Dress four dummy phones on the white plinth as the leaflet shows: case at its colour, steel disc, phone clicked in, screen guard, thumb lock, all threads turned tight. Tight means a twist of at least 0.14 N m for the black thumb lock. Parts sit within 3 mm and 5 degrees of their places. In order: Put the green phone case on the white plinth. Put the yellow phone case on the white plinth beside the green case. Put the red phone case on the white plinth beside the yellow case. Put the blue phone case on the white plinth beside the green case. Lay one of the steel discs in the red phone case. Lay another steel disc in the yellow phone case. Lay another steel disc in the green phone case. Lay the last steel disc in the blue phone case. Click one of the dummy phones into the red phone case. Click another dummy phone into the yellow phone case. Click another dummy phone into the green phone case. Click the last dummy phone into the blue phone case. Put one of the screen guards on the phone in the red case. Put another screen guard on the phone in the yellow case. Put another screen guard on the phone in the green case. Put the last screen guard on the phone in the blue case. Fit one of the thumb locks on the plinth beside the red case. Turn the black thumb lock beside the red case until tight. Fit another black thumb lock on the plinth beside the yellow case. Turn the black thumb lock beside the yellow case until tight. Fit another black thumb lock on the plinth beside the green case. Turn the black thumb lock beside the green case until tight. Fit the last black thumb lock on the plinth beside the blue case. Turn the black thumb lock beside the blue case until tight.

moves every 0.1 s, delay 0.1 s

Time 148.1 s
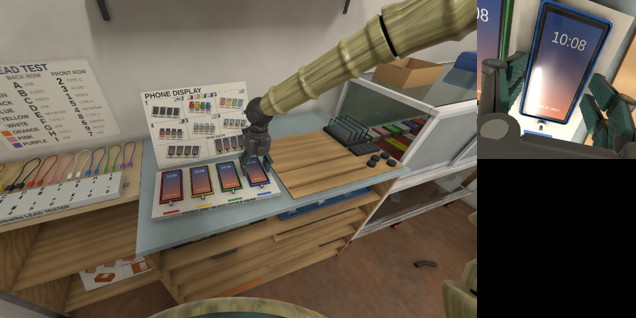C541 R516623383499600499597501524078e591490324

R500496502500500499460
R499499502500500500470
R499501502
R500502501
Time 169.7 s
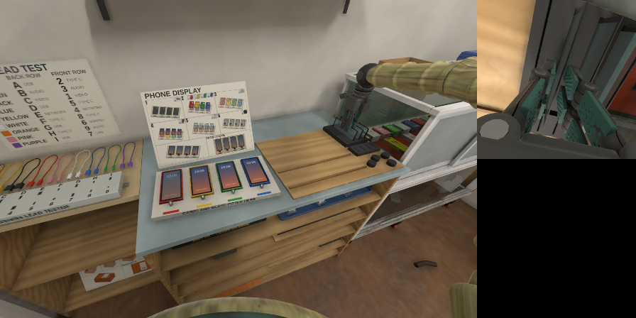C541 R629616447500600500595500532000e631532329

hold
hold
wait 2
R499490500
R498481499
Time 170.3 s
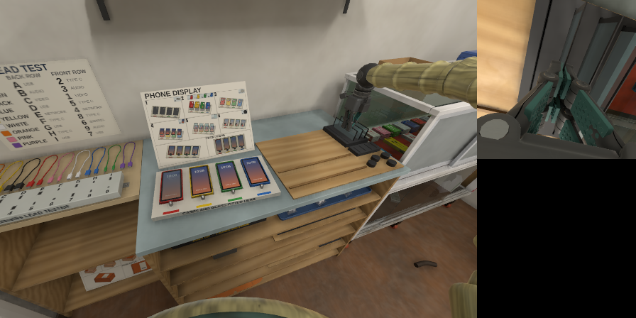C541 R629615447500600500595500532000e631531328

R489477495
R478481489500500499500e502484490
R465487483501501498500e503479487
R455493478501501498500e500476487
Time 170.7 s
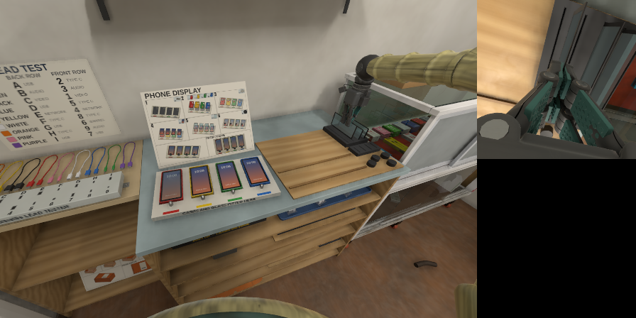C541 R621608442501600501595498531000e632524324

R449496475500501498500e497476488
R447498475500501498500e494479491
R448500475500501498500e492480493
R449500476e489481495
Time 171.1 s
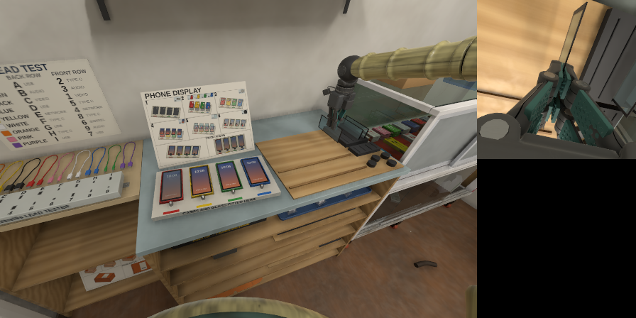C541 R599607432505600502595494530000e630514320

R449499476500500499500e487481497
R448500475500501498500e485481498
R448499475500501498500e483481499
R448500475500501498500e480482501
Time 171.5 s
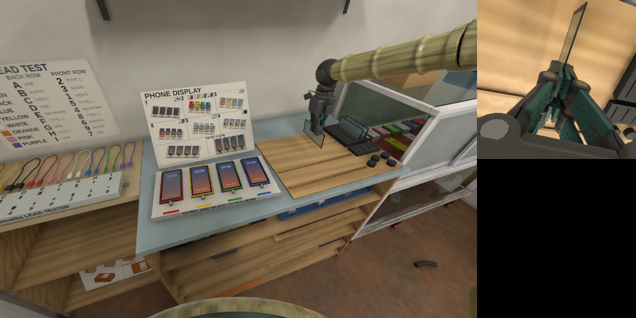C541 R577607421508600503595491529000e623506319

R449499476e478483501
R449500476500501499500e476483502
R450499476500501498500e474483503
R449499476500500498500e472484503
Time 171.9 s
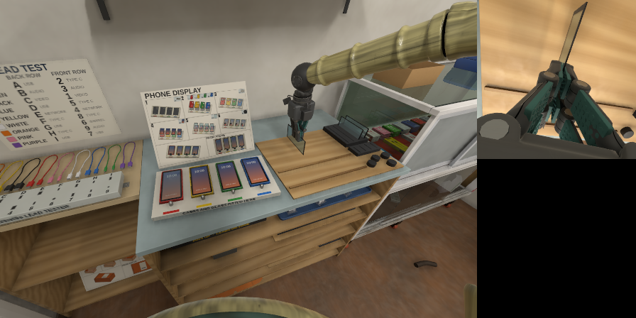C541 R555607411511599503595488527000e612498320

R448500475500500498500e469485504
R449500475500501498500e468485504
R449499476501501498500e466485504
R448499475e465487503
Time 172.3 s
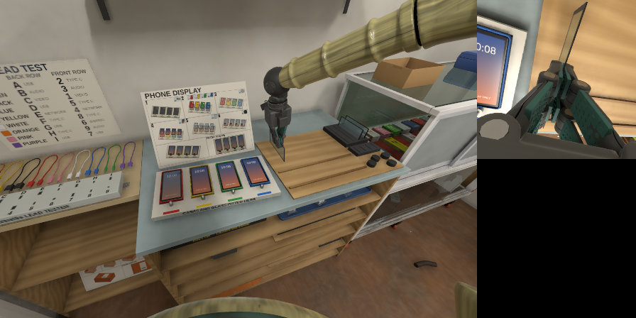C541 R533607400515599504595484526000e598491321

R449500475500501499500e463488503
R450500476500501498500e462489504
R449499476500501498500e460490503
R449500475500501498500e459491502
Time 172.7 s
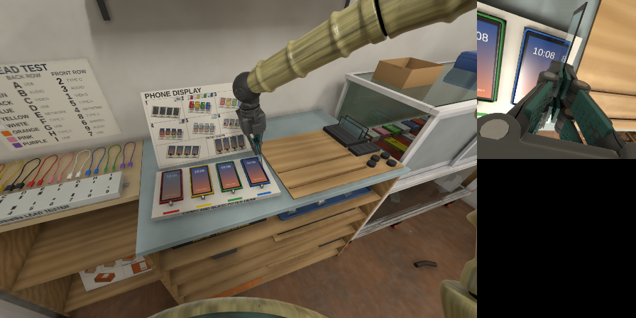C541 R511607389518598505595482525000e581486322

R448500475501501498500e459493501
R449499476
R449500476500500499500
R450500476500500498500e457496499
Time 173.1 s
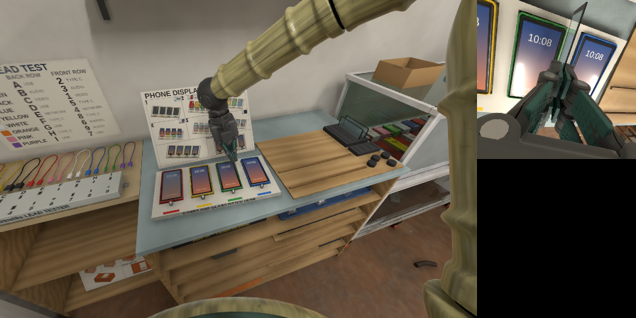C541 R489607379521598505595479524000e562482322

R453503477500501498500e459499500
R459506480500501499500e463501500
R471508486500501499500e473503500
R481507491e482503501
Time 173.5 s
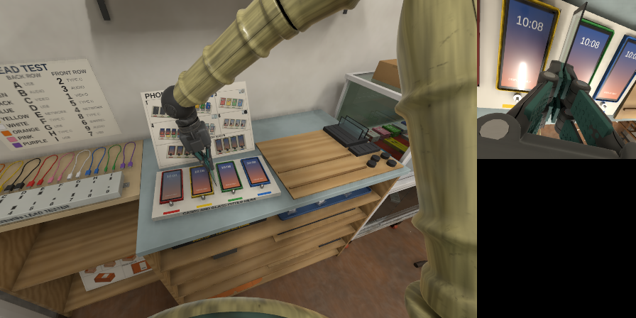C541 R472609370524597505594475523000e546483322

R491504496e492502501
Re499500501
hold
hold
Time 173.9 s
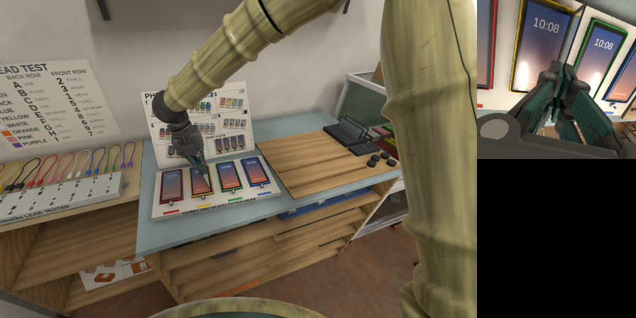C541 R469610369524597505594476523000e544483323

hold
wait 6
R502504500
R502507500
R502508500
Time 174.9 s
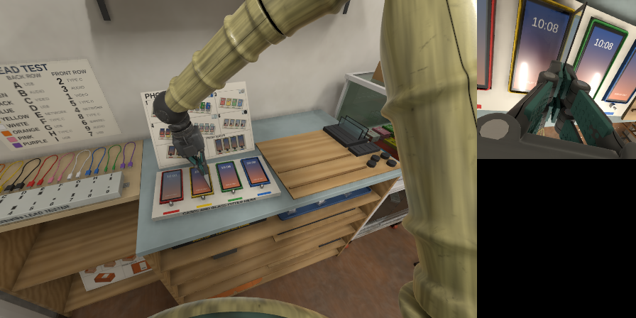C541 R470612369524597505594476523000e543484323

R501506500
hold
R500501500500499500540
R500501501500499500540
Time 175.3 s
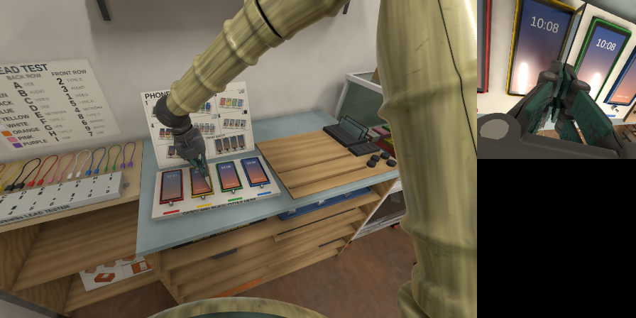C541 R470614369524597505594476523009e543484323

R500500500500500500540
R500499499500500500536
hold
hold
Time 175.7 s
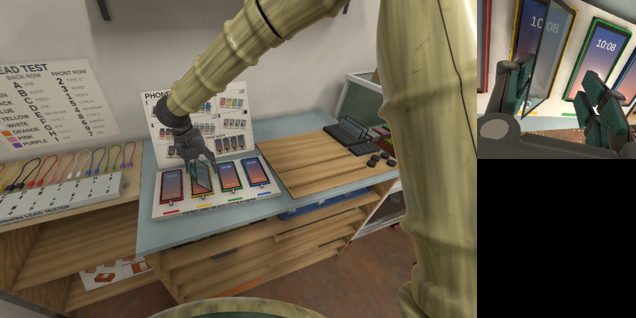C541 R471614369524597506594476523070e543484323

R499501500
R495505499
R491510498
R490514498e490508506
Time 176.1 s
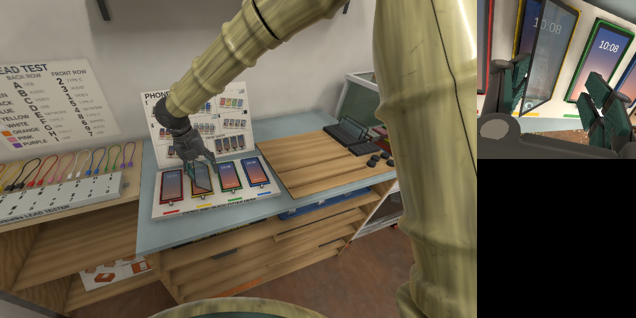C541 R469616369524597505594476523070e541485324

R491514498e491509506
R494512498e493506504
R495508498e493504502
R491504498e493502501
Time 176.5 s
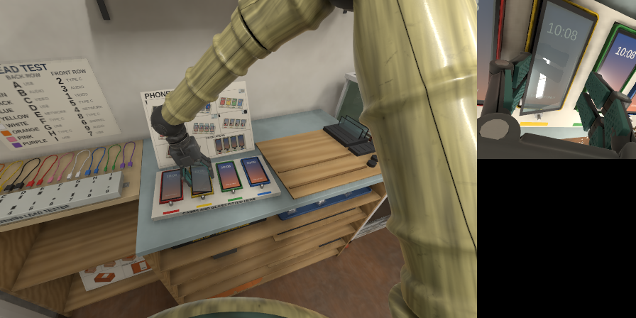C541 R466621368524597505594476523070e537488326

R489501497e492502500
R492499498e495501500
hold
R500500500
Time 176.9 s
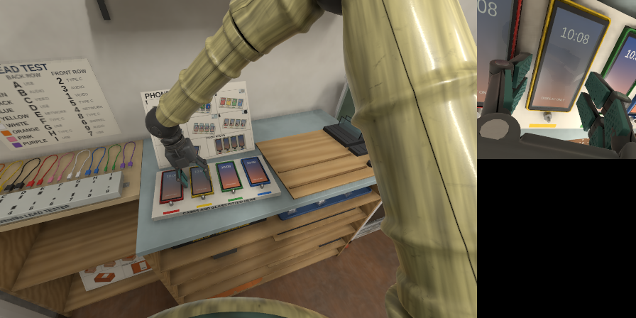C541 R462621367524597505594476523070e535489326

hold
R500498500
R502488501
R507476503
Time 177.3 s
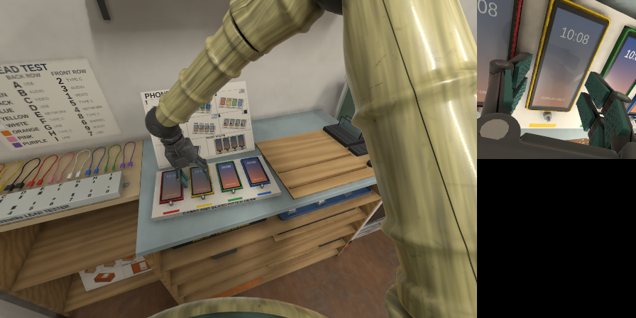C541 R463619367524597505594476523070e536488325

R519465508500500501500e529485491
R531462513500500502500e542486492
R544474519499500502500e547491495
R551488522499499502500e548497499
